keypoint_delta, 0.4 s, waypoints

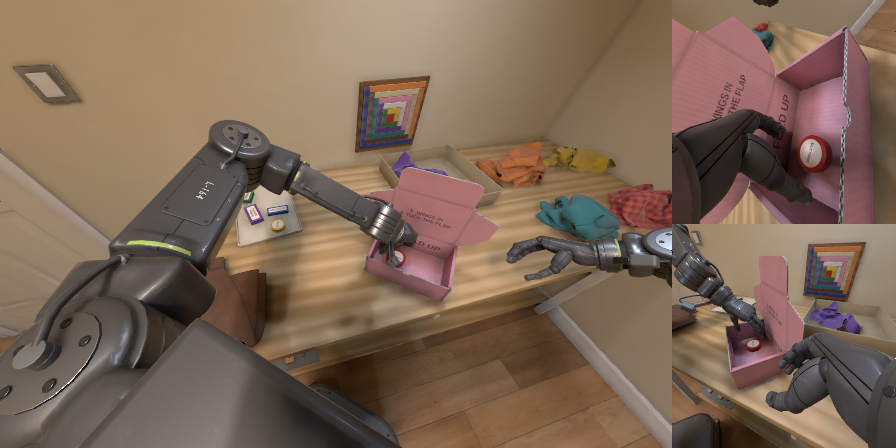R 408 434 259, -61 77 -21, -33 0 94, 34, tips 13 16 104, 18 63 105, 3 63 105, -11 63 102, -23 65 92. L 170 516 376, -9 97 23, -93 0 -36, 78, tips 13 6 104, 19 -85 105, 5 -84 105, -9 -34 55, -18 -32 50. Base. Head 27 48. Camera 1386, 0 74 67, 100 0 0

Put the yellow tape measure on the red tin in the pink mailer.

R500500500501500501501500501t500500500i500500500m500499500r500499500l499500500 L467456536521510450531506446t500499500i500500500m500500500r500500500l501500499 B500500500
